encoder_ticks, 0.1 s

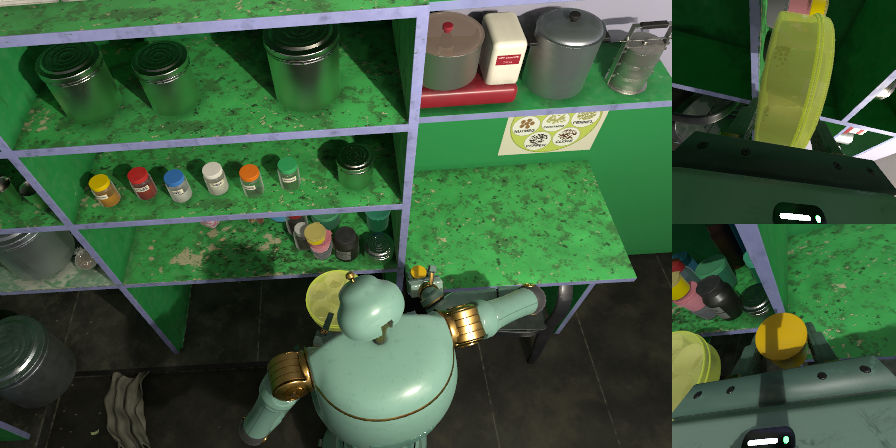R joints 26 65 -72 136 7 -86 -62, 387 -271 150, 84 -7 -54, -10 -100 -2, 55. L joints -6 33 -52 100 -113 -31 55, 345 72 61, 83 -56 -4, 3 -2 100, 64. Torso joints 471. Base. Camera -449 171 1800, 57 -11 -82, -27 -96 -6
2343,2793,1229,3599,2128,1066,1344,55,1976,2419,1458,3180,767,1698,2677,64,471,0,0,2048

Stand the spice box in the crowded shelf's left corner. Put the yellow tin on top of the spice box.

2343,2791,1230,3600,2129,1064,1343,49,1981,2420,1452,3176,761,1685,2692,58,471,23,59,2051
